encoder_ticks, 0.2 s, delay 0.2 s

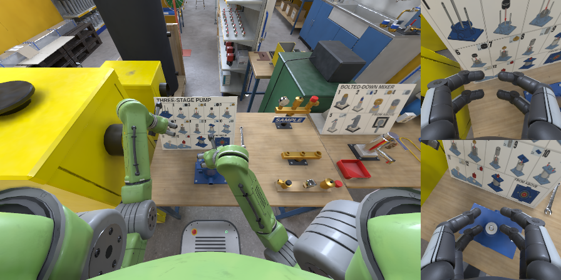R joints -36 -49 72 106 32 -116 137, 400 3 175, 52 25 -81, 43 -91 0, 33, tips 18 -25 147, 18 25 147, -18 24 147, -18 -24 146. L joints 7 -37 96 63 50 -118 111, 533 209 188, 46 -12 -88, -26 -97 -1, 21, tips 18 18 130, 18 -18 131, -18 -19 131, -18 18 131. Torso joints 740. Base. Head 0 55. Camera 104 0 716, 57 0 -82, 0 -100 0
1634,1495,2867,3253,2413,733,3610,33,18,-25,147,18,25,147,-18,24,147,-18,-24,146,2126,1631,3142,2765,2612,708,3312,21,18,18,130,18,-18,131,-18,-19,131,-18,18,131,740,0,0,2048,2048,2673

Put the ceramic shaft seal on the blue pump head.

1623,1533,2875,3205,2407,733,3618,34,18,-25,147,18,25,147,-18,23,146,-18,-24,146,2126,1631,3142,2765,2612,708,3312,21,18,18,131,18,-18,131,-18,-19,131,-18,18,131,740,0,0,2048,2048,2673
